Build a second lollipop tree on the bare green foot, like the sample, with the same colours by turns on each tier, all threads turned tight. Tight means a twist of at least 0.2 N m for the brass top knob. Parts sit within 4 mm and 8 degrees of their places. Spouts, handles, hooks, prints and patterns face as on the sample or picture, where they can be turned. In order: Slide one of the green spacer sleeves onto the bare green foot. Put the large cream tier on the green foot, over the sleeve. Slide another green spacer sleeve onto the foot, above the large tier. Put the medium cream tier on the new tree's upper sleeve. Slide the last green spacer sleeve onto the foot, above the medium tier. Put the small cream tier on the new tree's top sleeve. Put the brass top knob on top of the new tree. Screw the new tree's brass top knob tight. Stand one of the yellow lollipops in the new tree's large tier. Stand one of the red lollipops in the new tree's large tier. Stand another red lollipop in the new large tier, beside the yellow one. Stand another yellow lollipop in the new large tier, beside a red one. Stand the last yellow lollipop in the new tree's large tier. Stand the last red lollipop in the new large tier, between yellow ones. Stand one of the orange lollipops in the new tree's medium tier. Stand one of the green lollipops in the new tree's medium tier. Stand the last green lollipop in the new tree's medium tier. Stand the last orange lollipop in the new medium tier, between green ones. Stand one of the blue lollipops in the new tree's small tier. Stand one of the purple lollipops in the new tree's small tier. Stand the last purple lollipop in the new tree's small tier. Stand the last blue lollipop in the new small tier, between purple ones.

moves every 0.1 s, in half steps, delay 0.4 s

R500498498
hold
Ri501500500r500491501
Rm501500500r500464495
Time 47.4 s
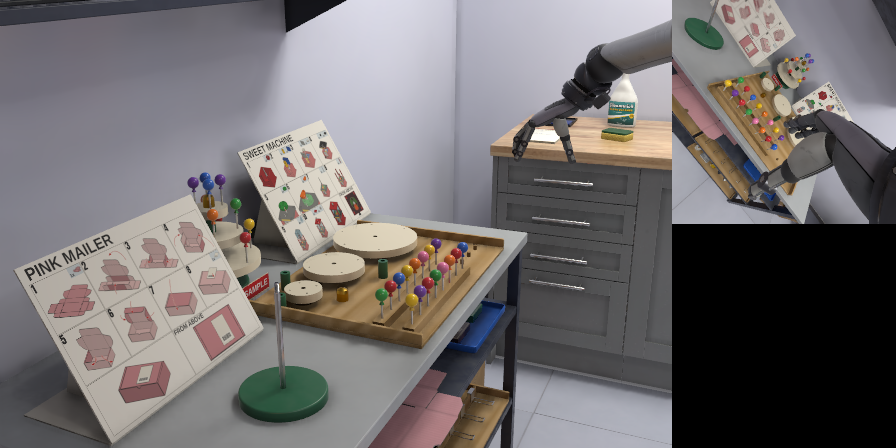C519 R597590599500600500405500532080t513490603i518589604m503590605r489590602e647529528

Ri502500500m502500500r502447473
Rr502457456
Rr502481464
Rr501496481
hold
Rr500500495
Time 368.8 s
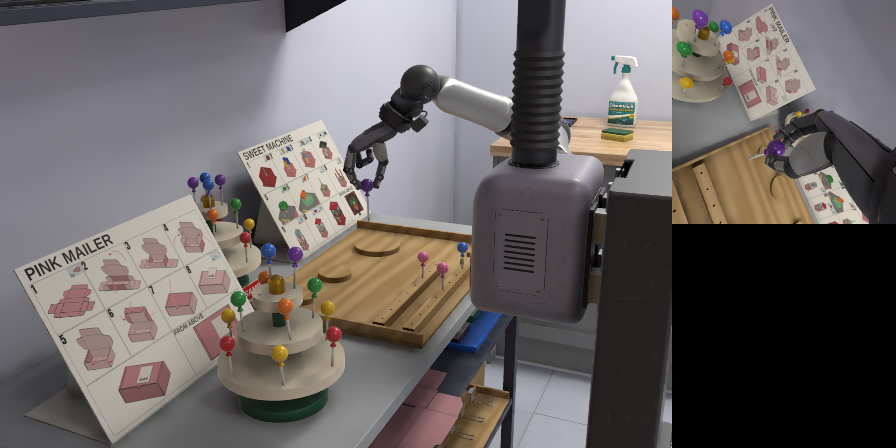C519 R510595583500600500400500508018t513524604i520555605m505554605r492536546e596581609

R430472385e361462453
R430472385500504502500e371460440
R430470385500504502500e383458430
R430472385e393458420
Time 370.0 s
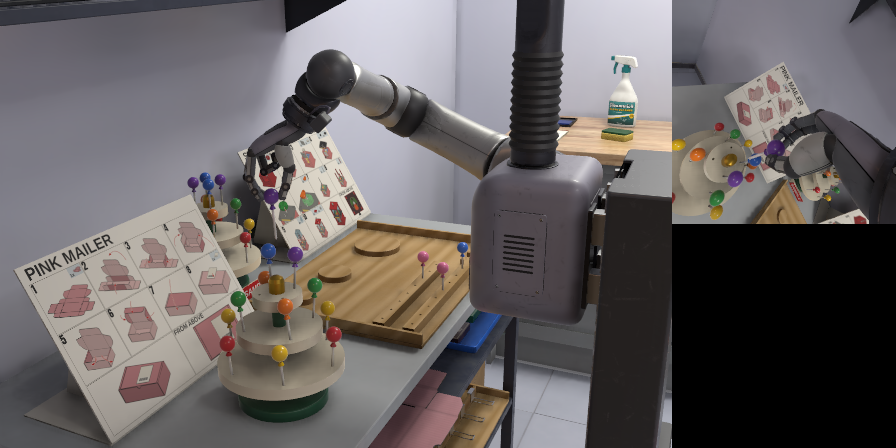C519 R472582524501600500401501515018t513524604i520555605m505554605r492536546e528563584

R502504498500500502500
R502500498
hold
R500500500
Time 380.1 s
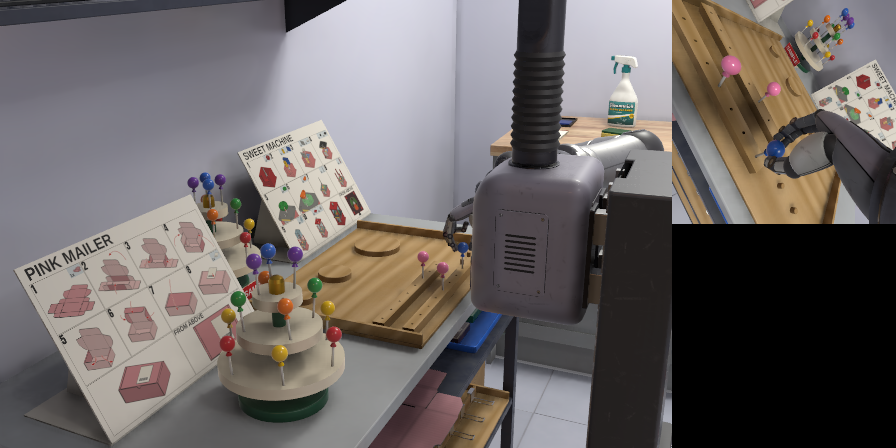C519 R566649640500600500401500516021t512522605i520555606m506555606r492534555e634586584

R498448498t502520493i499488496m500490496
R500426498r500500498
R500414498500498500500r500500498
R498396498500492500500r500500498
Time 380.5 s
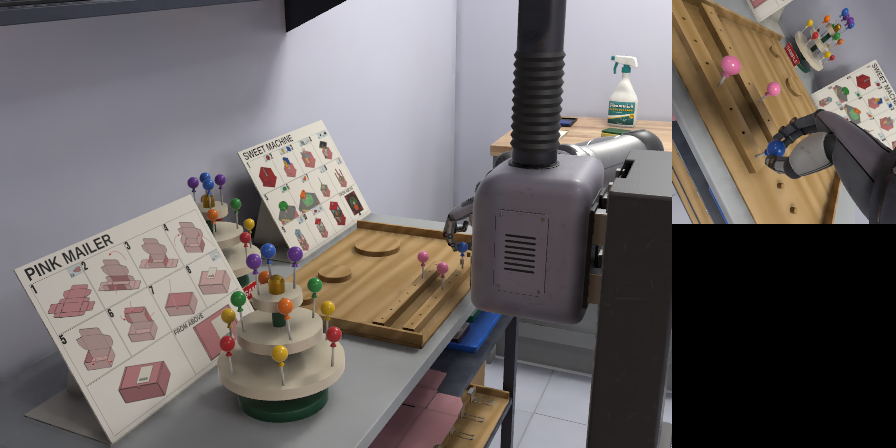C519 R566649641500600500401500516018t512524604i520555605m505555605r492534554e634586584

R496384494500488500500
R486376482500488500500r500500498
R473382464500486500500
R453406437500484500500
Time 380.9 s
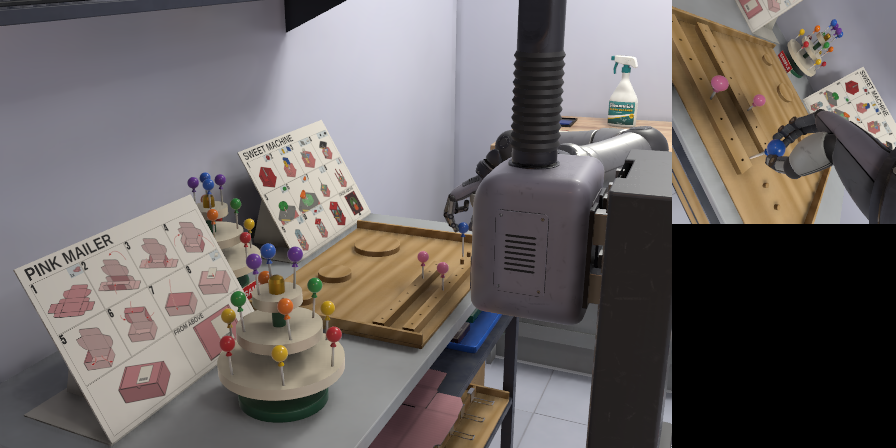C519 R566635641500600500401500515017t512524604i521555605m506554605r492534551e635584583

R436434415500482500500r500501498
R426456399500482500500
R422466393500482500500
R420470393500484500500
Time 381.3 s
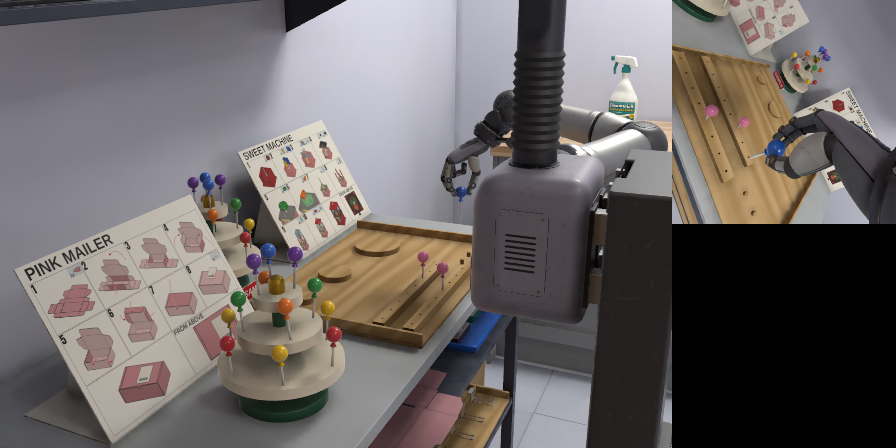C519 R563614637500600500400500507017t512524604i521555605m506554605r492534549e635582583

R420472393498484500500r500501499
R420472393498486500500
R420472391498486500500
R420472391500484500500
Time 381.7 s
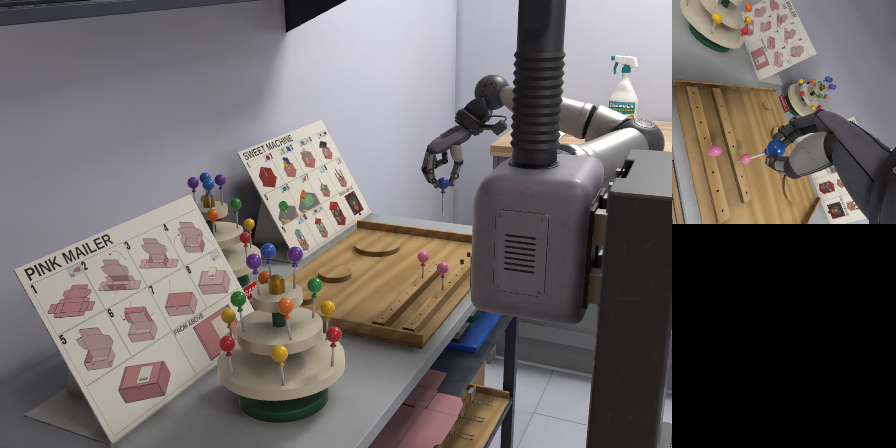C519 R550606619500600501400500496017t512524604i521555605m506554605r492535547e634581584

R420472391500484500500
R420470393500484502500
R420470393498486502500
R422470393498486500500
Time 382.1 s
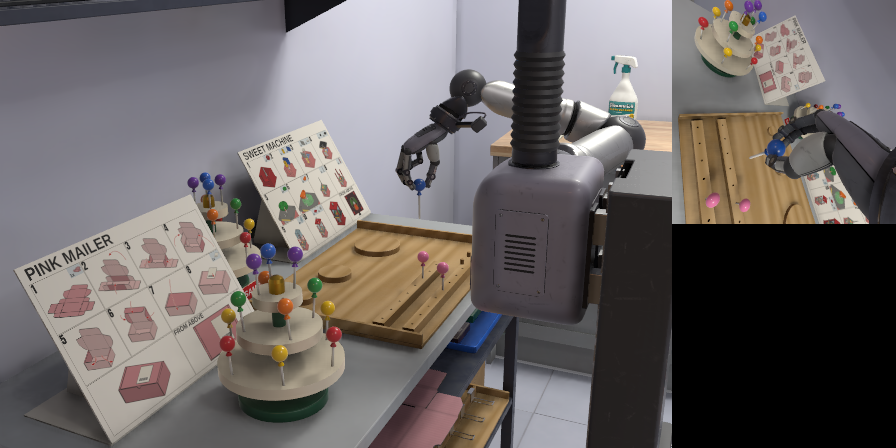C519 R536601600500600500401500487017t512524604i521555605m506554605r492536546e628581591

R422472391500486500500
R420472391500484500500
R420472391500484502500
R420470391500484500500
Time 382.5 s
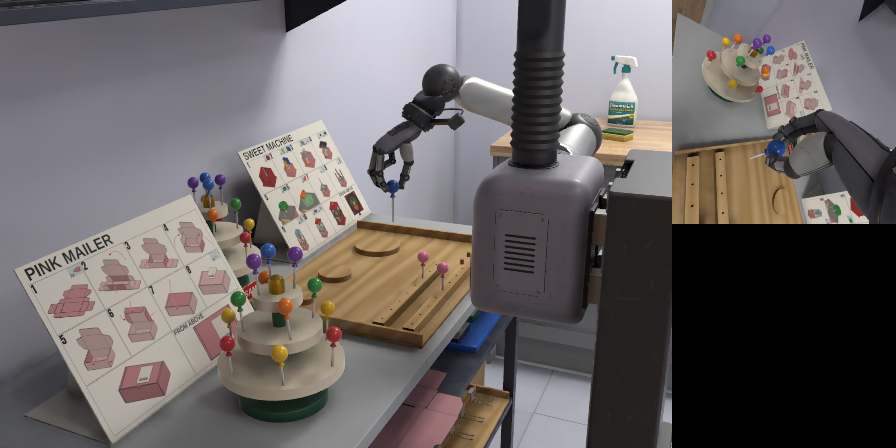C519 R521595581500600500403500477017t512524604i521555605m506554605r492536546e612581602

R422470391500486500500t503519493i497488496
R422472389500486500500e354470475
R424472389500486502500e363472462
R424472389500484502500e371472450
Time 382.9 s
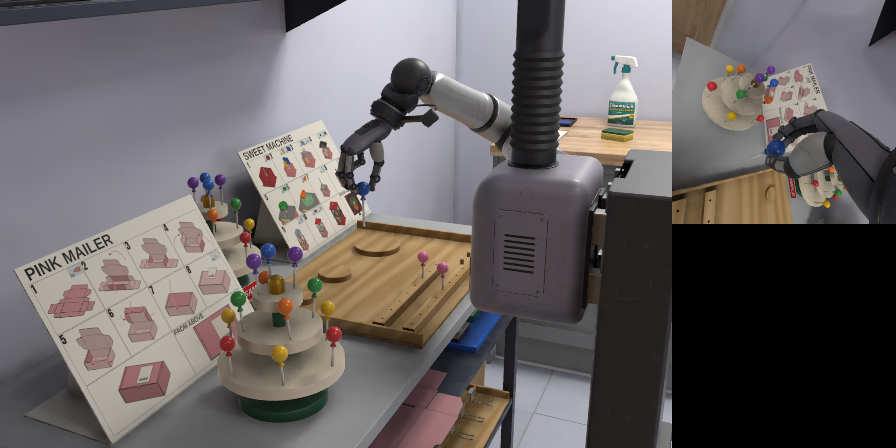C519 R507590562500600500405500468017t512524604i521555605m506554605r492536546e585580610

R424472391500484502500e383468440
R424476391500482500500e393470432
R428484397500482500500e407476430
R440516415e429494443
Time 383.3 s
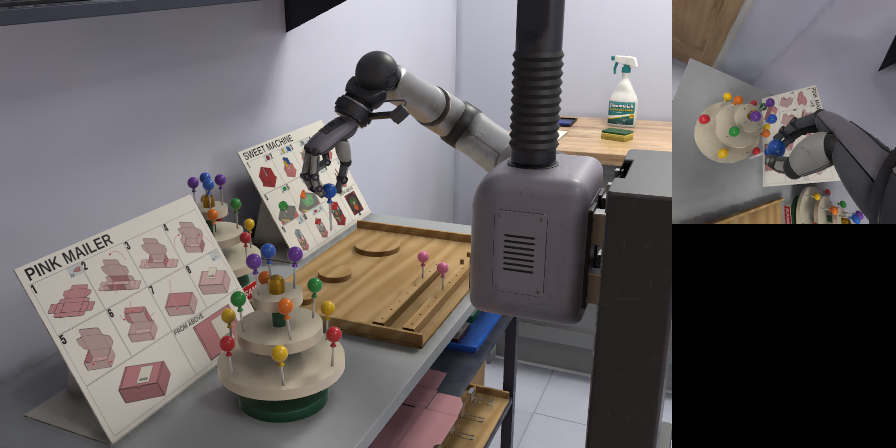C519 R493585542500600501409501460018t513524604i520555605m506554605r492536546e558574607

R457548437498494502500e453516465
R475566464
R492560486
R500538496
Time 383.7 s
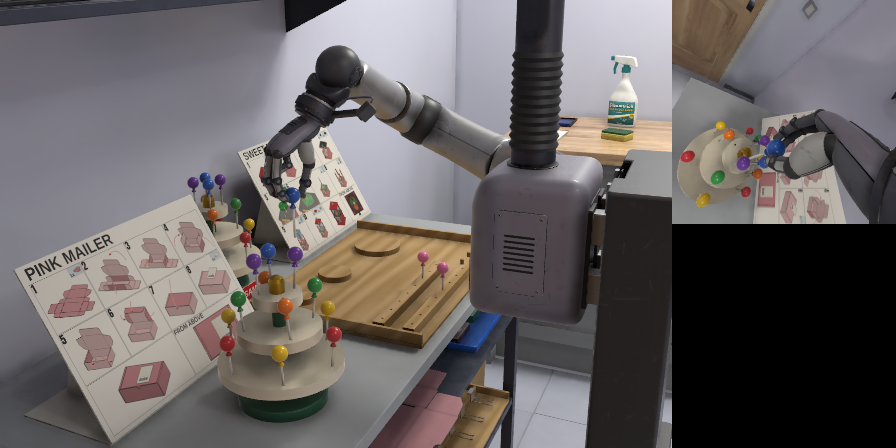C519 R479582524501600501413501450018t513524604i520555605m506554605r492536546e537569594

R502518498
hold
hold
hold
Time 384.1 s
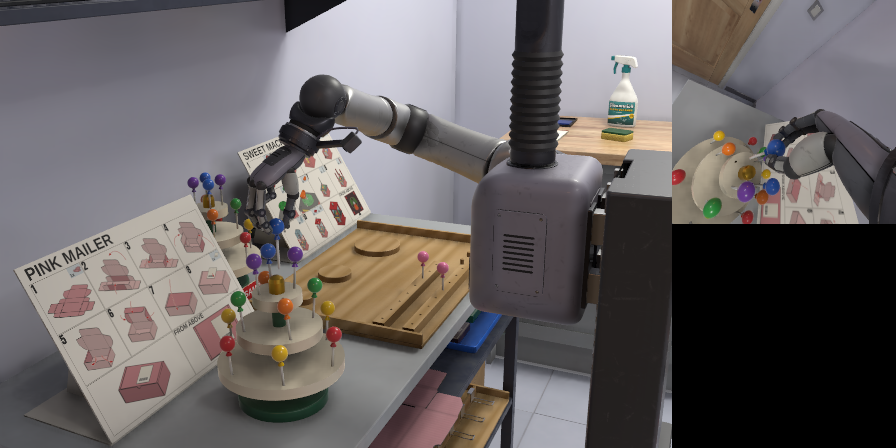C519 R475592518500600500414500449018t513524604i520555605m506554605r492536546e532572590

hold
hold
R502498498
R504498498
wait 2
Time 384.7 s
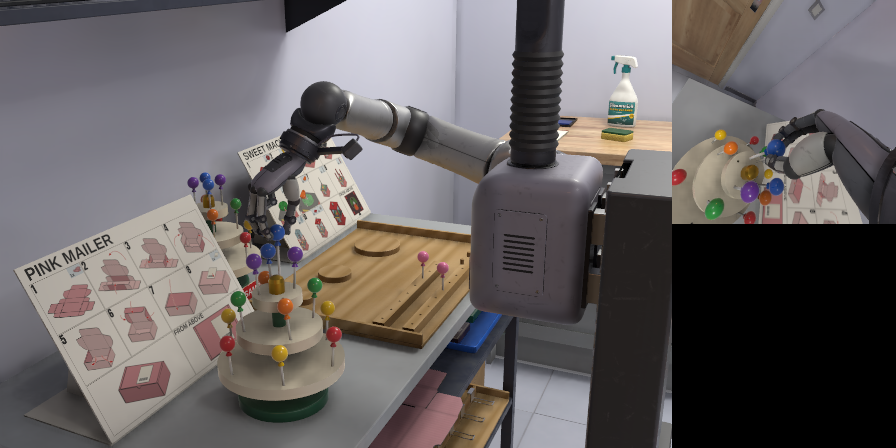C519 R475594517500600500414500449018t513524604i520555605m506554605r492536546e532573591

Rt501519494
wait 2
R502516496502500500500
R502530494
R502540494502500500500e498520502
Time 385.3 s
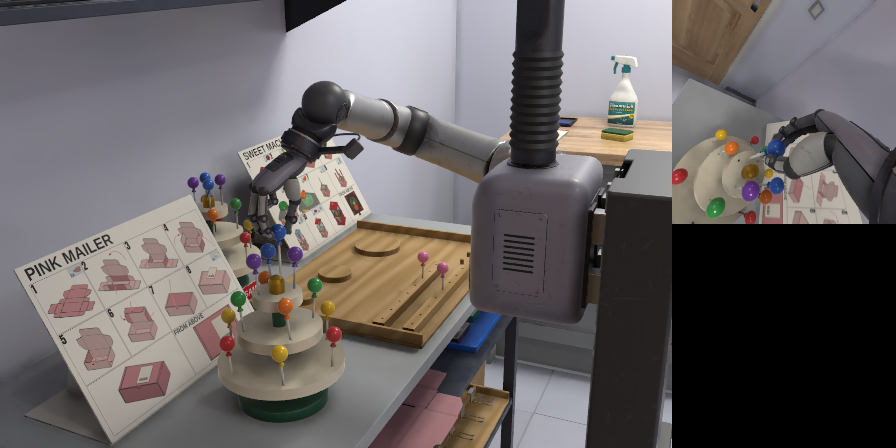C519 R475593517500600500414500449018t513524604i520555605m506554605r492536546e532573591

R502540496e498524502
R502532498
R500520498
R500510498
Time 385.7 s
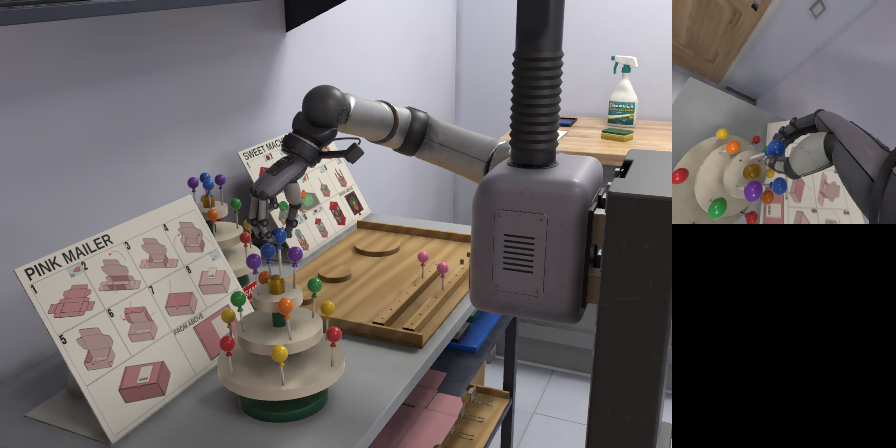C519 R475596517500600500414500449018t512524604i520554605m506554605r492536546e532574591

hold
hold
hold
R500500496
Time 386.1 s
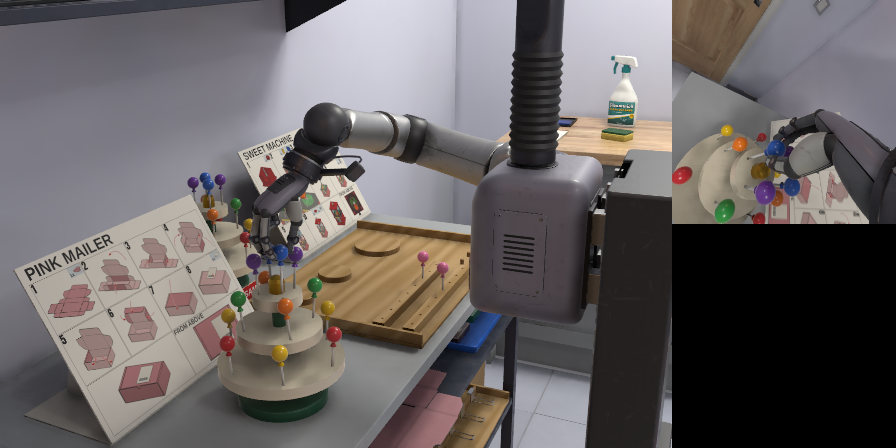C519 R476602517500600501414500449018t512524604i520554605m506554605r492536546e532577592

R500502496
R500506496
R502508498
R502506498
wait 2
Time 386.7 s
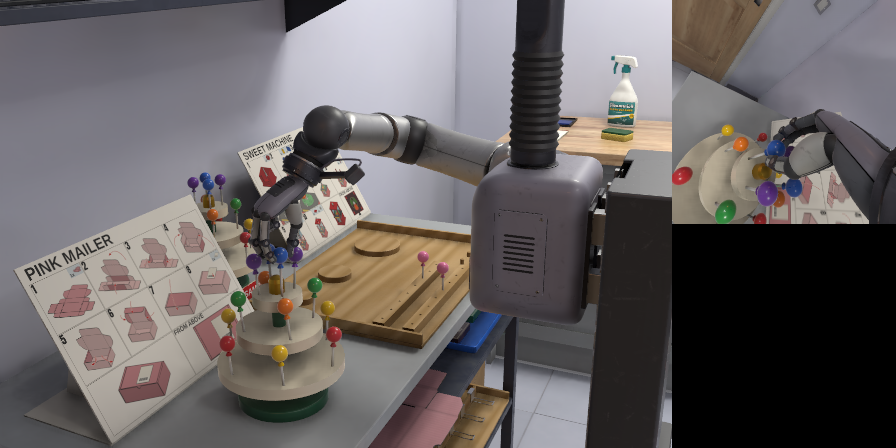C519 R475603517500600501414500449018t512524604i520554605m506554605r492536546e532577592

hold
R500508498
R500516498
R500516498
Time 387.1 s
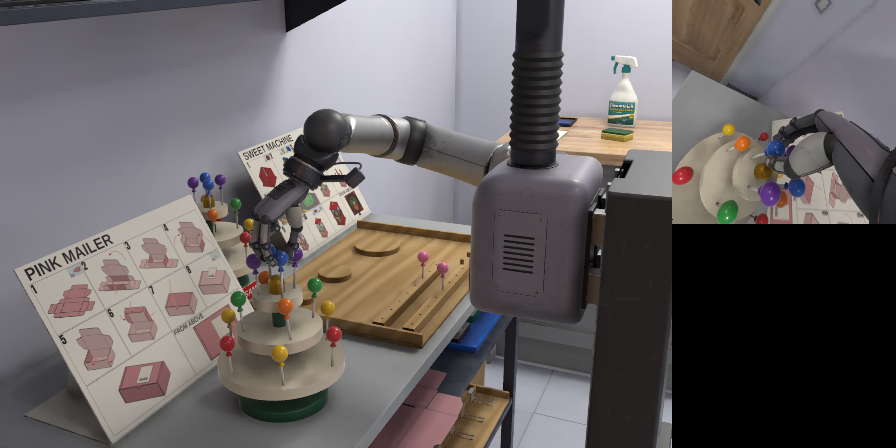C519 R476604517500600501414500449018t512524604i520554605m506554605r492536546e532578592

R500510498
hold
R502502498
hold
hold
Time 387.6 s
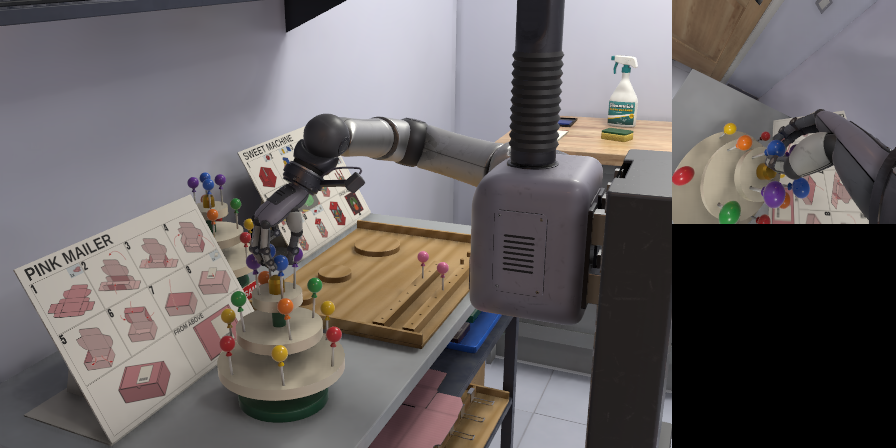C519 R475606517500600501414500449018t512524604i520554605m506554605r492536546e532579592

hold
hold
hold
hold
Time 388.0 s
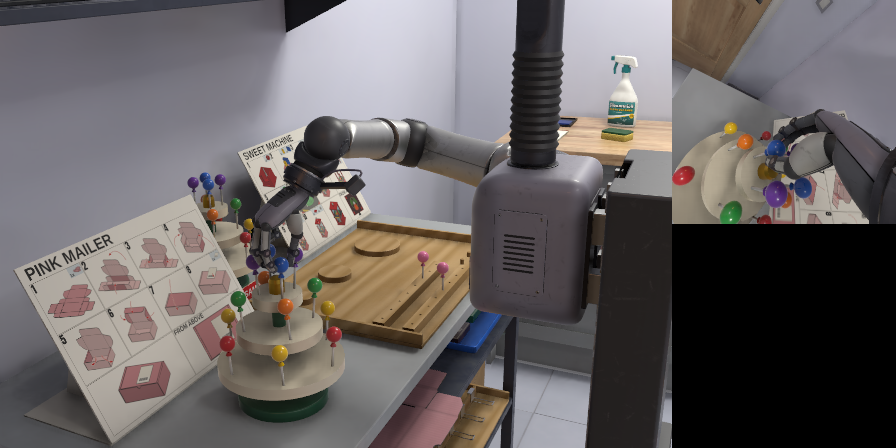C519 R476607517500600501414500449018t512524604i520554605m506554605r492536546e532579592

hold
hold
R500498498t502516495i499491497m500493497
Rt501506498i500497499m500497499
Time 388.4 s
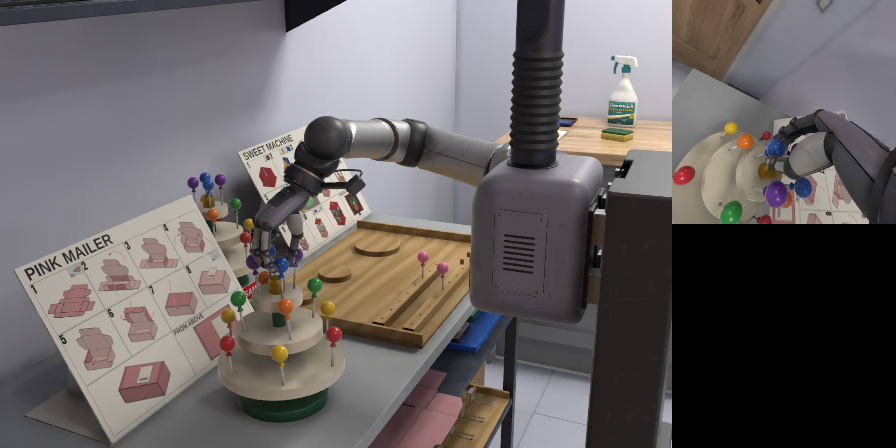C519 R476607517500600501414500449018t512524604i520554605m506554605r492536546e532579592

R500496498t500499500i500501500m500501500
R500492498t500498500i500502500m500502500
R502474498t500497500i499503500m500503500
R506454498t500497500i500504500m500504500e500482498
R520440502t500493500i500508500m500508500r500499504e506476502
R540440507r500498505e516472508
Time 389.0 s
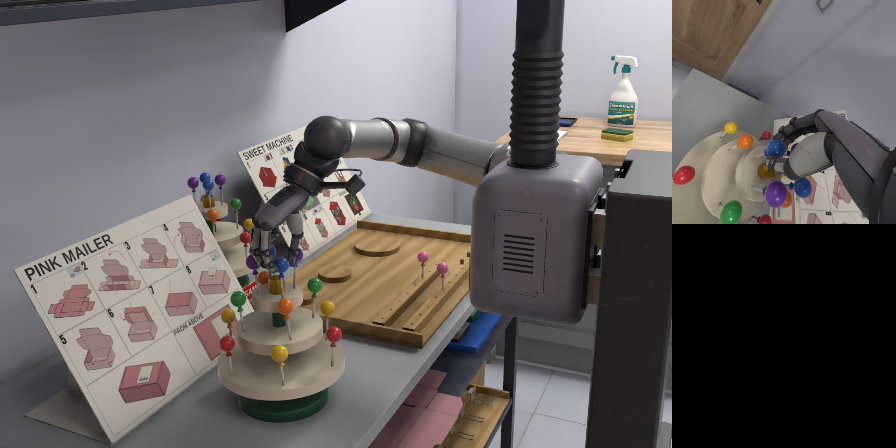C519 R476607517500600501414500449020t512522604i520555605m506554605r492536546e532579592

R572448515t501496500r500498506e536476525
R596456520r500499505e551480535
R612460524r500500504e561484539
R616464524e567484539
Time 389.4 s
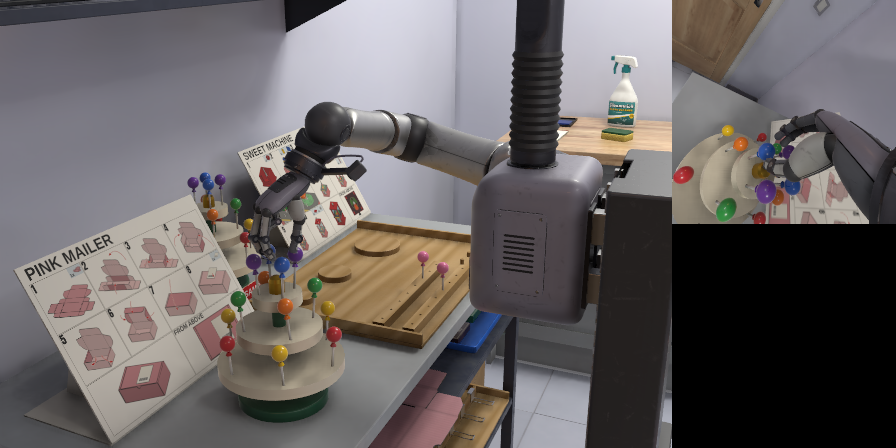C519 R476601517500600501414500449027t512519604i520559605m506558605r492536547e532576592

R616466524e571484537
R610468522e571484533
R594472518e560488525
R572478513
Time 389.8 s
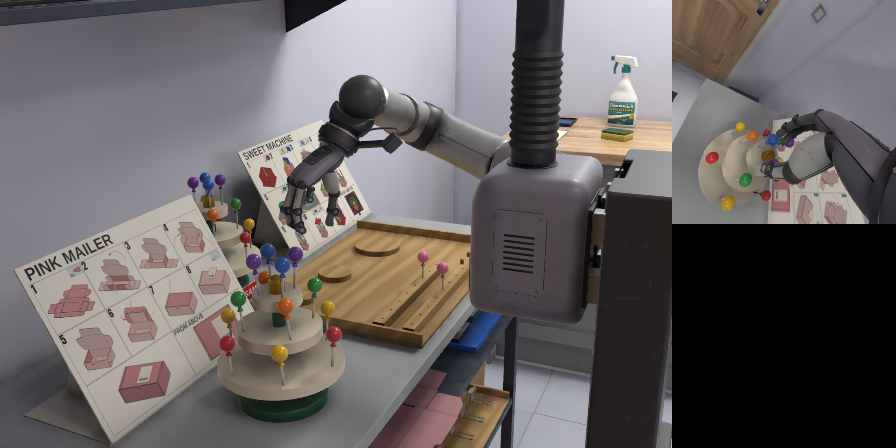C519 R492591521499600501414500449037t513514604i520565605m506564605r492534554e541572598

R542488507
hold
hold
hold
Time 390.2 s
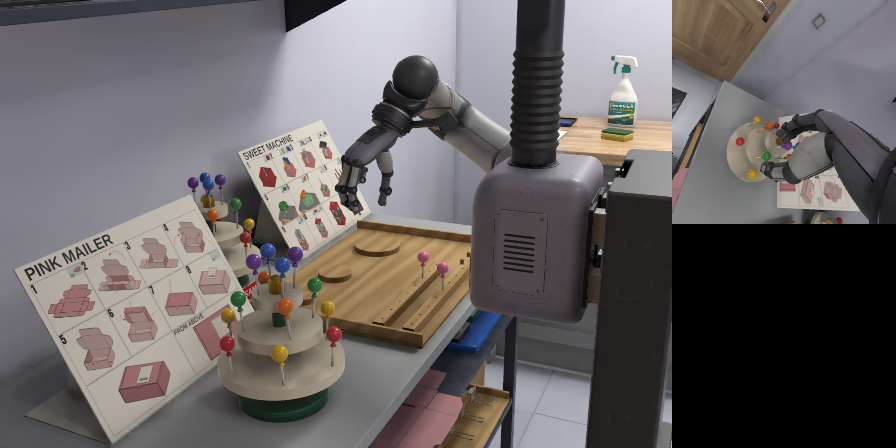C519 R512585525499600501414500449037t513514604i520565605m506564605r492534555e553569604

hold
hold
hold
hold
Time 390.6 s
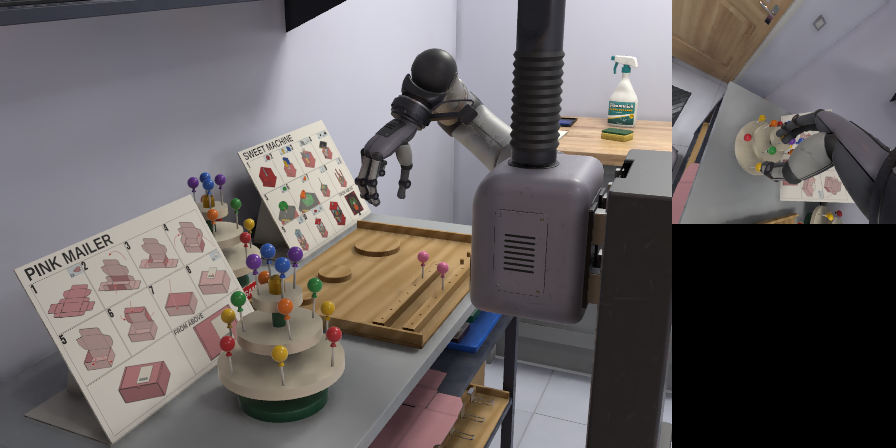C519 R517584526500600501414500449037t513514604i520565605m506564605r492534555e557569605

hold
hold
hold
hold
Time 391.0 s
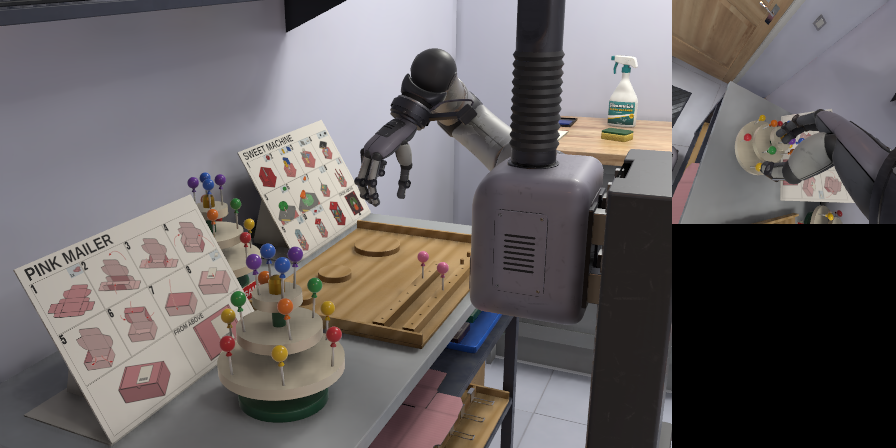C519 R517584526500600501414500449037t513514604i520565605m506564605r492534555e557569605

hold
hold
hold
hold
